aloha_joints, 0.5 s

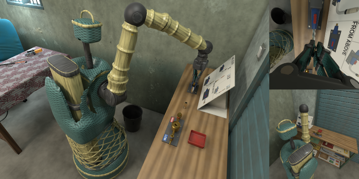R joints 170 5 -36 109 2 -60 -44, 536 -554 178, 0 0 -100, 11 -99 0, 8. Torso joints 416. Base. Camera -457 -903 856, 56 53 -63, 69 -72 0
[2.967, 0.094, -0.628, 1.895, 0.033, -1.048, -0.762, 0.07, 0.416, 0.000, 0.000, 0.000]

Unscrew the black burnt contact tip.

[2.970, 0.062, -0.640, 1.921, 0.070, -1.048, -1.762, 0.00, 0.416, 0.000, 0.000, 0.000]
